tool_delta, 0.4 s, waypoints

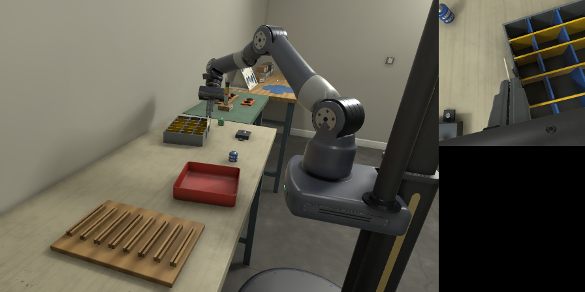R -19 320 1167, -6 80 -60, -100 -1 10, 0. Base. Camera 421, 3 37 93, 100 -8 0

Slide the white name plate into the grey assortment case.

R496504506500500500499
